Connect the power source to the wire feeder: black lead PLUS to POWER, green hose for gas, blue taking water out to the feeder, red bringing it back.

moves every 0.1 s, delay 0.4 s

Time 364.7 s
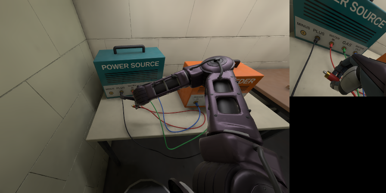C542 R488601347476597499519505598010t512527604i520549605m505550605r492534548l482535543e556536324 E476543

R565502504496510505500
R565504503497511505500
R565504502498513504500
R563504501499514503500
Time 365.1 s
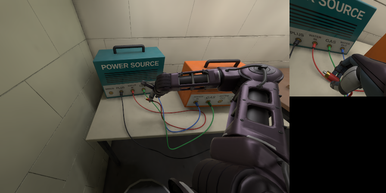C542 R509594352465594496530515594010t512527604i520549605m505550605r491535547l482535543e578537312 E476543

R562505500500516501500
R561505499501518499500
R560506498501519498500
R559506497501519497500
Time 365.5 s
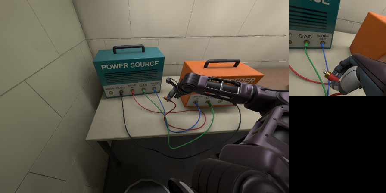C542 R532595353459591498541521589010t512527604i520549605m505550605r491535547l482535543e596548294 E476543

R559505497501520497500e508501474
R559505497501520497500e507495476
R559505498501519496500e506493479
R558505498501519496500
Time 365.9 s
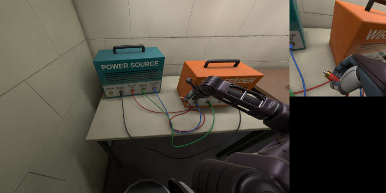C542 R561598353459591510564521574010t512527604i520549605m505550605r491535547l482535543e604556278 E476543

R556506499501519497500
R552509500501517498500
R547512502501515499500
R540515503500513499500
